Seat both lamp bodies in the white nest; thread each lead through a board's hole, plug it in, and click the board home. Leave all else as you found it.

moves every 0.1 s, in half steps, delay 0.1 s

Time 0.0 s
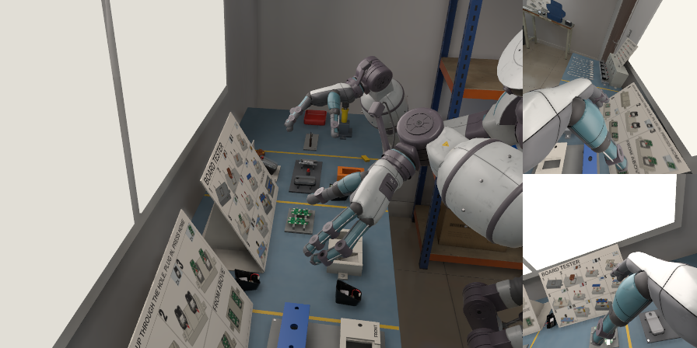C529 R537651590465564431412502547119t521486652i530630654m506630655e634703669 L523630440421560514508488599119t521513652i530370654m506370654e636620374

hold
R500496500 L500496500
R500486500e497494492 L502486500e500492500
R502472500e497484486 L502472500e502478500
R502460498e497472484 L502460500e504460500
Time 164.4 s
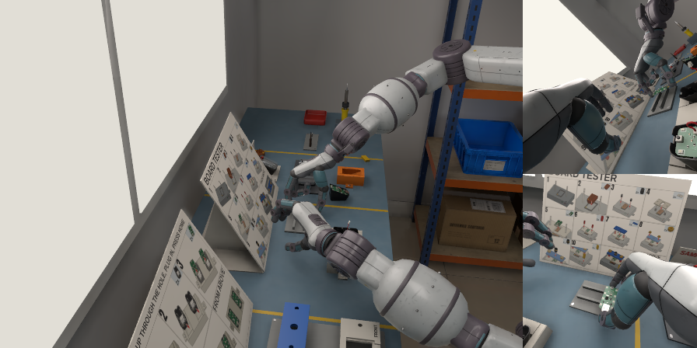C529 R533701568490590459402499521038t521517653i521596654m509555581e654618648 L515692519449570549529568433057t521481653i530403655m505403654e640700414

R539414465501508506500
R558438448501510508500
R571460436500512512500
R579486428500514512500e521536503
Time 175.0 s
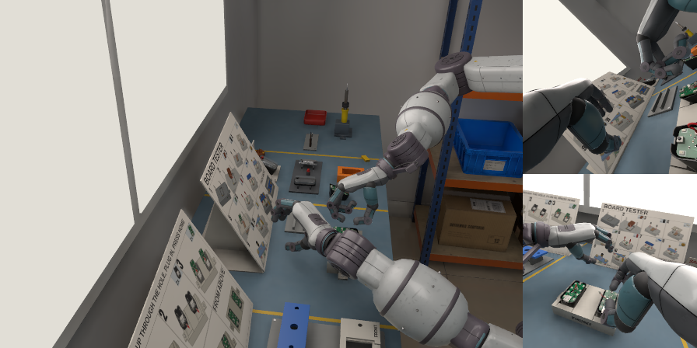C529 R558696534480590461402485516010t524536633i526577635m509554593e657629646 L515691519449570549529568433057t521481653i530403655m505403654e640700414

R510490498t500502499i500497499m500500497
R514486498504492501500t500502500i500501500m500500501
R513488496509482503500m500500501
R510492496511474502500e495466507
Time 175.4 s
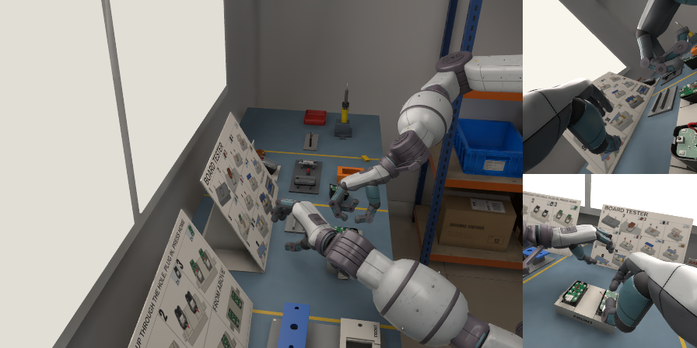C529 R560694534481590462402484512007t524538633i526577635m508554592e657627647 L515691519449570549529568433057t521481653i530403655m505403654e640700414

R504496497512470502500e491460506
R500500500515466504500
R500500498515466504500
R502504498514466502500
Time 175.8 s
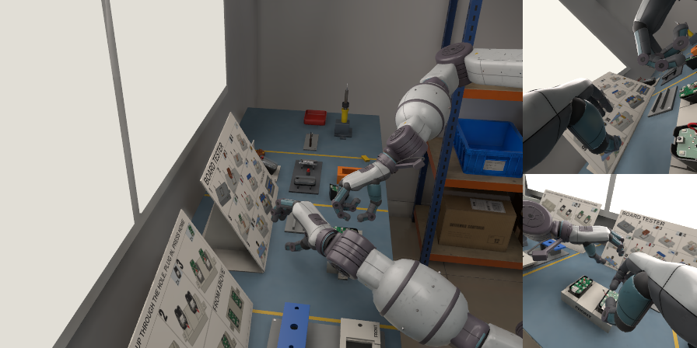C529 R561693533486594467402481488007t524539633i526578635m508554593e655619648 L515691519449570549529568433057t521481653i530403655m505403654e640700414

R501502496514466502500
R500502498514466502500e475444494
R500502498514466502500
R500502498513466504500
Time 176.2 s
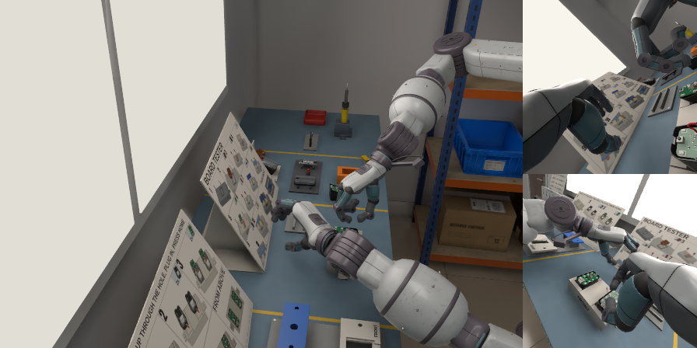C529 R562694533491596475409482463007t524539633i526578635m508554593e650609647 L515691519449570549529568433057t521481653i530403655m505403654e640700414

R499502496513466504500
R500504498514466502500e457420473
R499502496516466501500
R499502496514466502500e453412461
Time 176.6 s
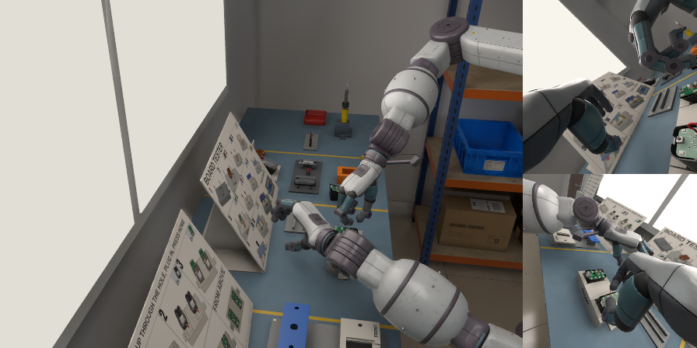C529 R562695533494598483422484440007t524539633i526578635m508554593e643595642 L515691519449570549529568433057t521481653i530403655m505403654e640700414

R501504496514466502500e454422457
R500504498514466502500e456420453
R500504498515466504500e455428447
R500506498517466503500e470460464
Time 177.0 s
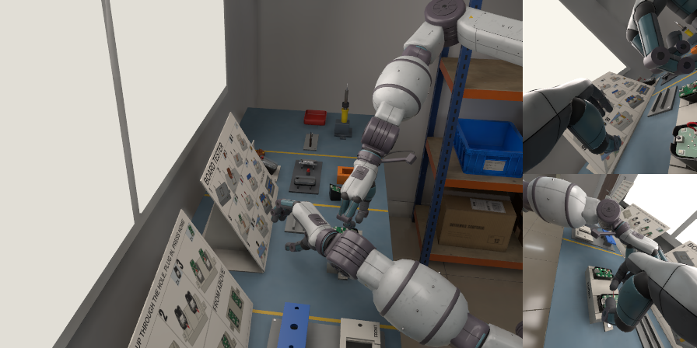C529 R562695533494599491439489421007t524539633i526578635m508554593e634579633 L515691519449570549529568433057t521481653i530403655m505403654e639700414

R499508496516466501500e484512486
R497506496514468502500e494536501
R502520498512470502500
R494518499507480503500e496544503
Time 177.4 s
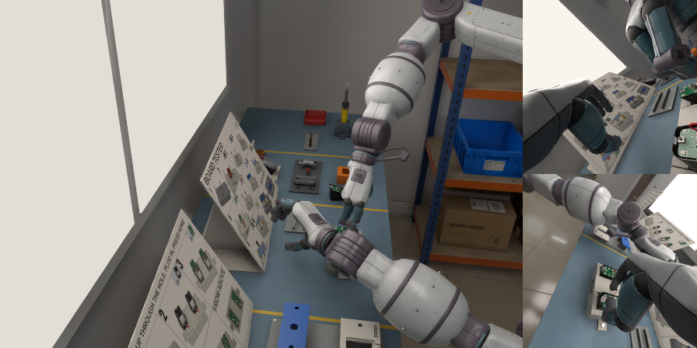C529 R562698532493600501460498409007t524539633i526578635m508554593e631584632 L515692519449571549530568433057t521481653i530403655m505403654e640700414

R494526499e499550504
R494526501e503540508
R496518501
R498512502i500500501
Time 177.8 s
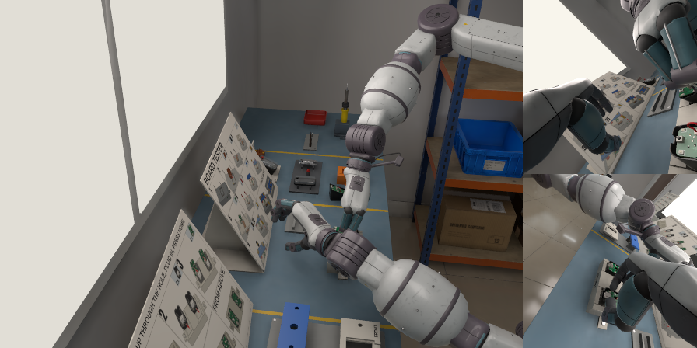C529 R560702532492600502465499406007t524539633i527577634m508554593e631592633 L515691519449570549529568433057t521481653i530403655m505403654e639700414

R500514502
R500516502t500501500
Rt500503499i500499500m500500497
R501514504m500499496
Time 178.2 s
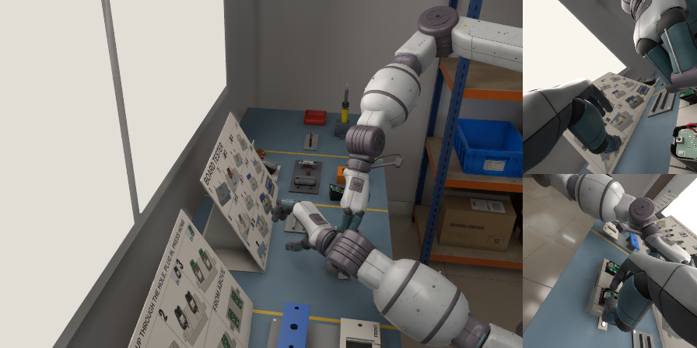C529 R560702532492600502465499406005t524540632i527576633m508554593e631592633 L515691519449570549529568433057t521481653i530403655m505403654e640700414

Rm500500496
Rm500500496
Rm500500496
hold
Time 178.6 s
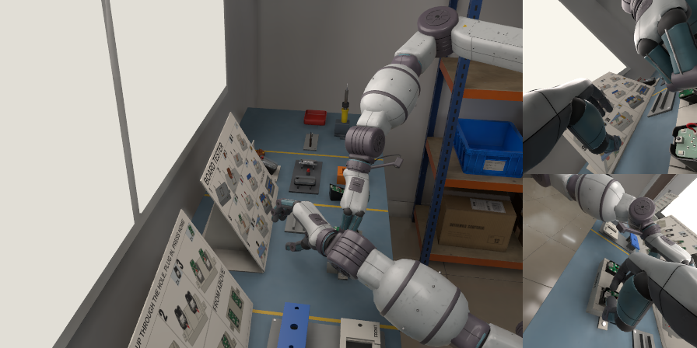C529 R560702532492600502465499406004t524541632i527576632m508554587e631592633 L515691519449570549529568433057t521481653i530403655m505403654e640700414

Rm500500496
hold
hold
Ri500500502m500501498
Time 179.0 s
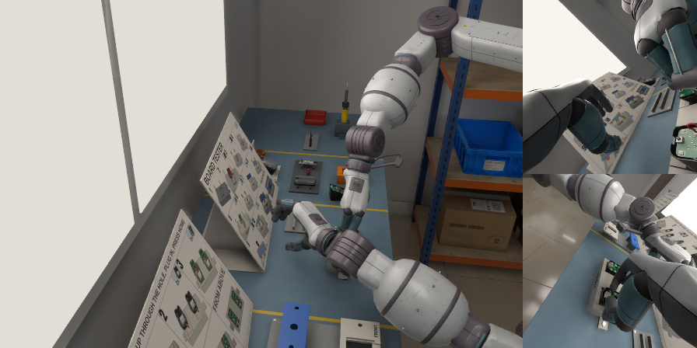C529 R560702532492600502465499406004t524541632i527576632m509554583e631592633 L515691519449570549529568433057t521481653i530403655m505403654e640700414

Rm500501499
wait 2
R500510502m500500501
R500504502502500500500t500500501m500500502
R500500502m500499502
R500496502t500498501i499502502m500499506
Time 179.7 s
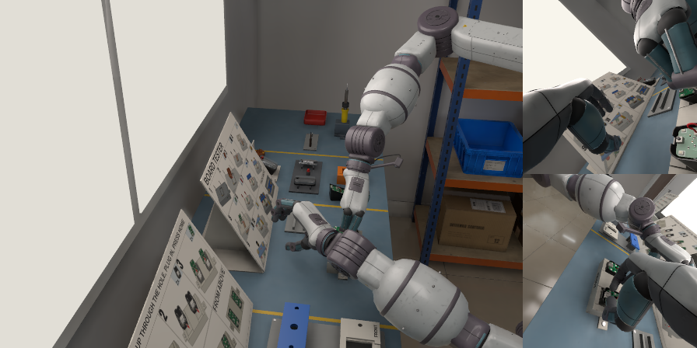C529 R560702532492600502465499406004t524541632i527575633m508555583e631592633 L515691519449570549529568433057t521481653i530403655m505403654e640700414

R504494501m500500508
R506496499i499502502m500500508
R506500497m500500504
R504504497i500500499m500500502
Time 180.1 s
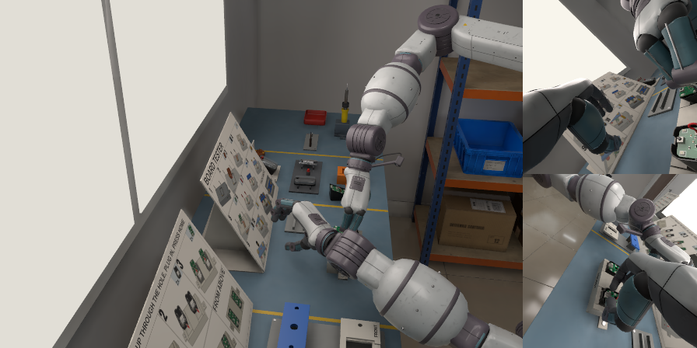C529 R561701532492600502465500406006t524539633i526578636m509554592e632591633 L515691519449570549529568433057t521481653i530403655m505403654e639700414

R502506500i500500499
hold
Ri500500501
R500502500
Rt500501500i500501501
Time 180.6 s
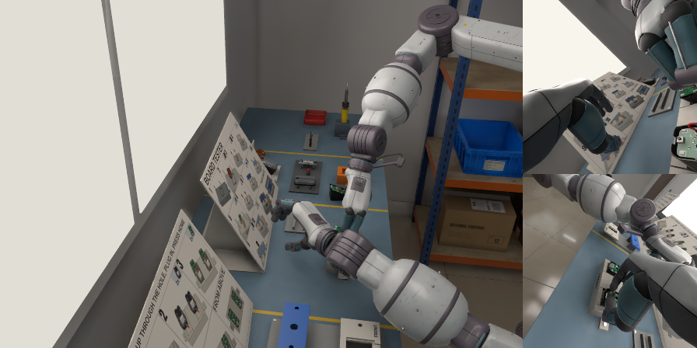C529 R561702532492600502465499406006t524539633i526577635m509554593e632591633 L515691519449570549529568433057t521481653i530403655m505403654e640700414

Rt500504500i500497501
Rt500505500i500496501
Ri500496501
Rt500499500i500495500
Ri500495500
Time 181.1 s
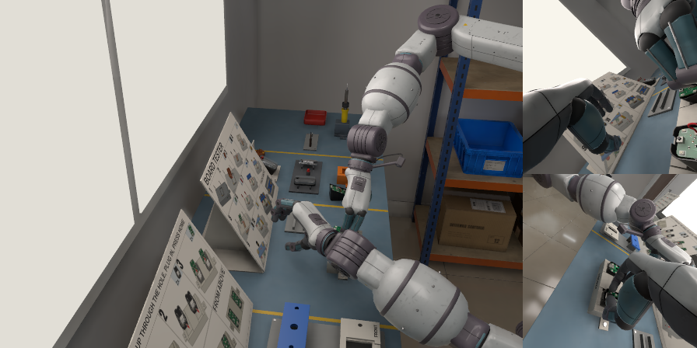C529 R561702532492600502465499406001t524542634i527573635m509554593e632591633 L515691519449570549529568433057t521481653i530403655m505403654e640700414

Ri500495500
Ri500496501
Rt500503499i500500499
Rt501505498i501499498m500500497
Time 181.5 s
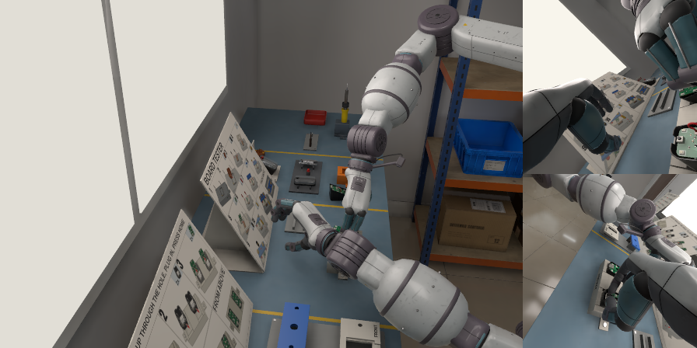C529 R561701532492600502465499406001t524540634i527569636m509554593e632591633 L515691519449570549529568433057t521481653i530403655m505403654e640700414

Rt501506498i501498498m500499496
Rm500500496
Rm500500496
Ri500496499m500500496
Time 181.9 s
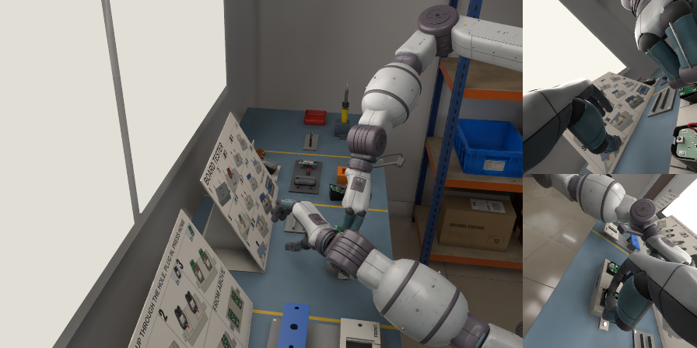C529 R561702532492600502465499406000t524542634i528570635m509554589e632591633 L515691519449570549529568433057t521481653i530403655m505403654e640700414

Rm500500496
hold
Rm500500496
hold
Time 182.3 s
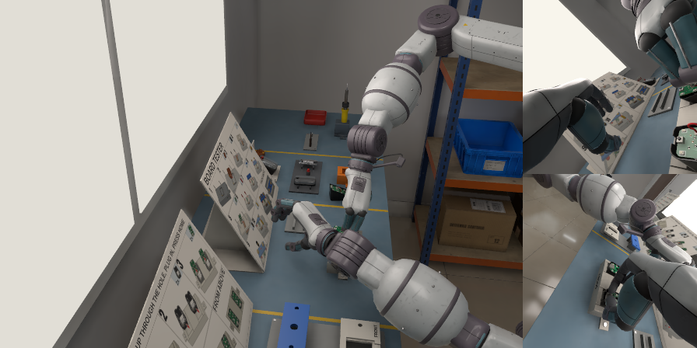C529 R561702532492600502465499406000t524541634i527570635m509554584e632591633 L515691519449570549529568433057t521481653i530403655m505403654e640700414

R500502500500498500500m500500496
R502502500500496498500
R504500499499496496500m500501498
R504500499499496496500
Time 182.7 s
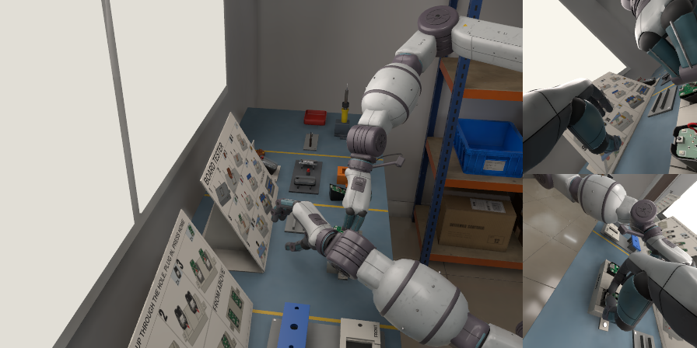C529 R562702532493600502467499406000t524541634i527570635m509554580e632593633 L515691519449570549529568433057t521481653i530403655m505403654e640700414

R502500500499496492500
R500502500498496486500
R500502500498498486500
hold
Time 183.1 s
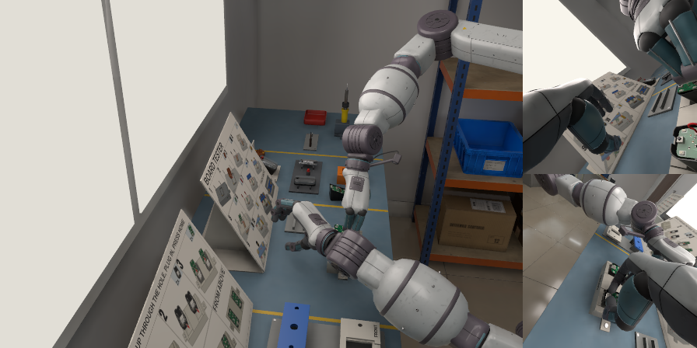C529 R562701532500600500470500405000t524542634i527570635m509555579e632597633 L515691519449570549529568433057t521481653i530403655m505403654e640700414

hold
hold
hold
hold
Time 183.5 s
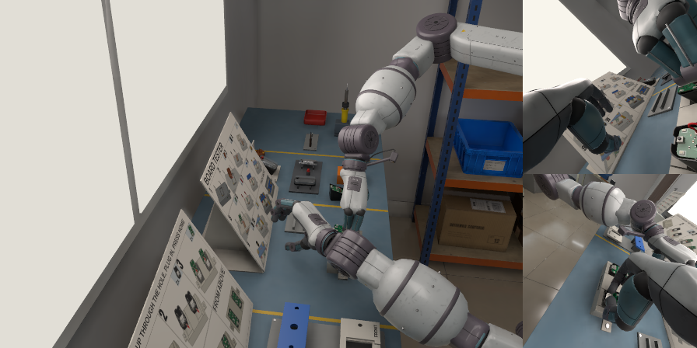C529 R562701532502600500470501405000t524542634i527570635m509555579e632597633 L515691519449570549529568433057t521481653i530403655m505403654e640700414

Rt500502499i500498499
Rt501500500i500499500
Rt500499500i500501500
Rt500499500
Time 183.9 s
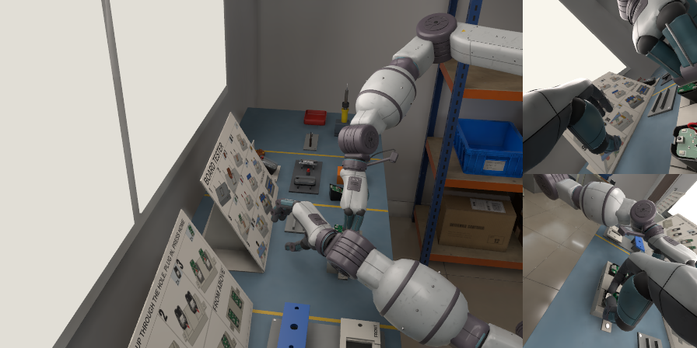C529 R562701531502600500470501405001t524541634i527570635m509555579e632597633 L515691519449570549529568433057t521481653i530403655m505403654e640700414

Rt500498500i500502500
Rt500497500i499505500m500499503
Rt500496500i499506500
Rt500498500i499505500m500500503
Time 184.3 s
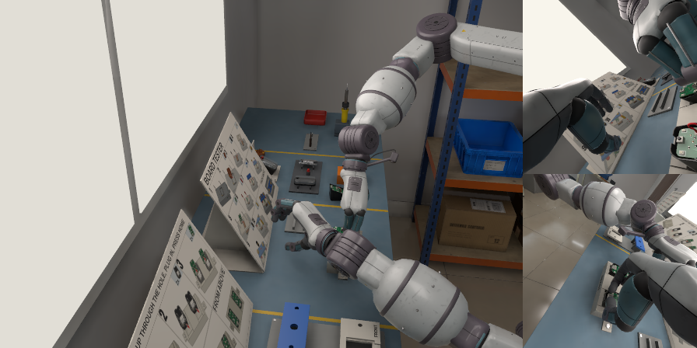C529 R562702531502600500470501405005t524539634i527574635m509554581e632597633 L515691519449570549529568433057t521481653i530403655m505403654e640700414

hold
Rt500501500
hold
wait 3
R500496500
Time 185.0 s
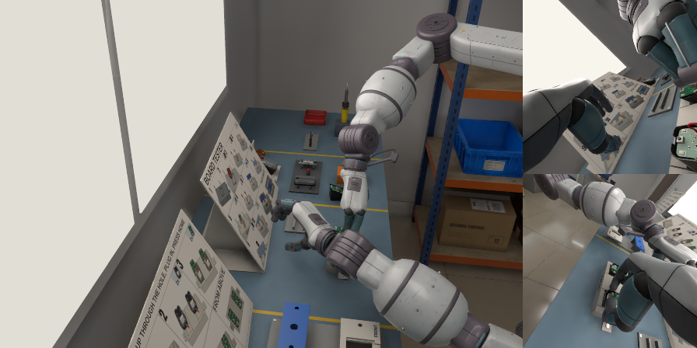C529 R562702531502600500470501405007t524538634i526577635m509555583e632597633 L515691519449570549529568433057t521481653i530403655m505403654e640700414

R500490500
R500484500m500499503e500486500
R500482500m500499507
R500482498m500500507
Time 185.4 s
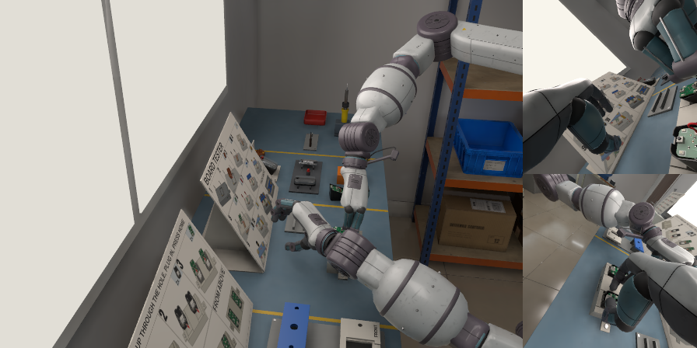C529 R562699531501600500470500405007t524538634i526577635m509554586e632595633 L515692519449570549529568433057t521481653i530403655m505403654e640700414

R500484500m500501506
R500486500
Rt500501500m500500502
hold
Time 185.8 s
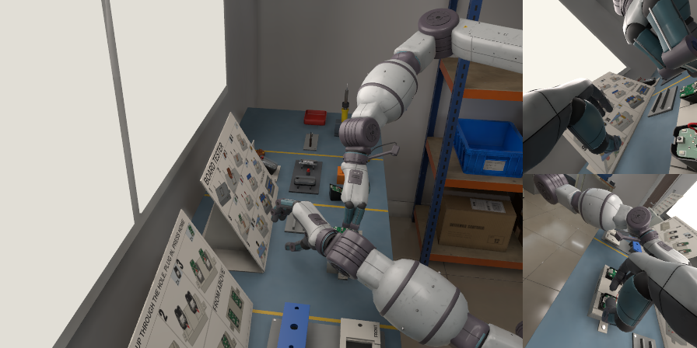C529 R563696531502600500470501405007t524538634i526577635m509554592e632593634 L515691519449570549529568433057t521481653i530403655m505403654e639700414

Rm500500501
hold
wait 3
R500498498501496508500
R499496494505490517500
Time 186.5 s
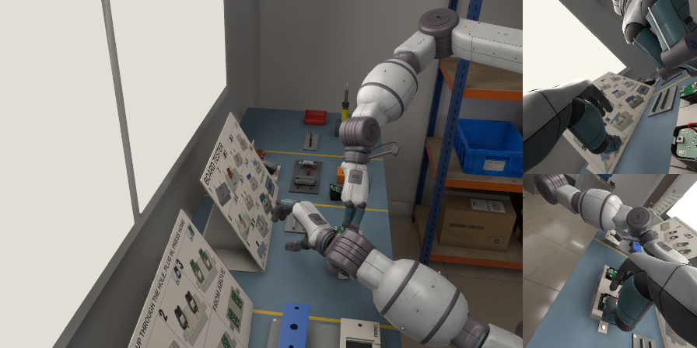C529 R562696531500600500471500404006t524539634i526577635m509554593e633593634 L515692519449570549529568433057t521481653i530403655m505403654e639700414

R499494492508486525500e497468494
R500494490509484531500
R500492488509482533500
R500496490509482533500e502488502
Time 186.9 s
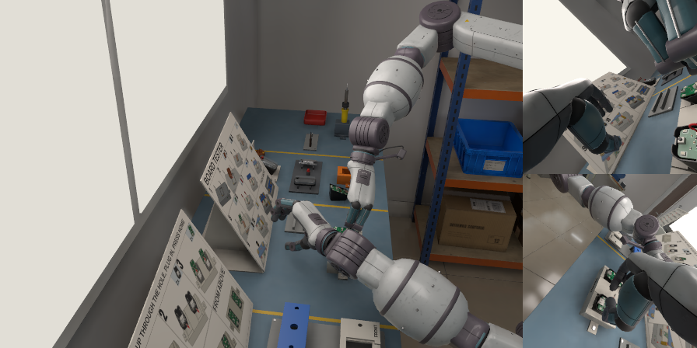C529 R561695529479598506482502402006t524539634i526577635m509554593e632587633 L515691519449570549529568433057t521481653i530403655m505403654e640700414

R498494490510482535500e510510511
R498498490510484535500e515530518
R499498492510484535500
R499502492509482533500
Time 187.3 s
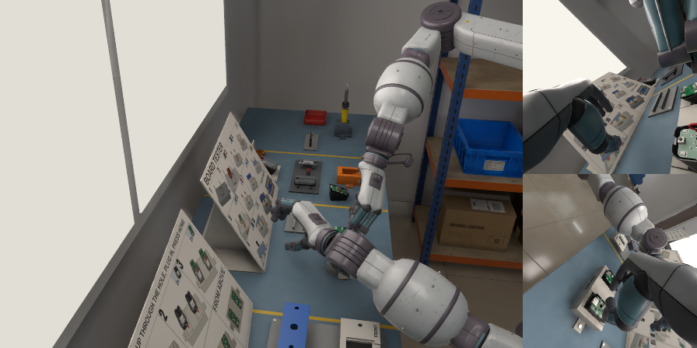C529 R560694528455589509493506400006t524539634i526577635m509554593e634591635 L515691519449570549529568433057t521481653i530403655m505403654e640700414

R497502492510482535500
R496502490509482533500
R499504494507486529500
R499500494506488523500
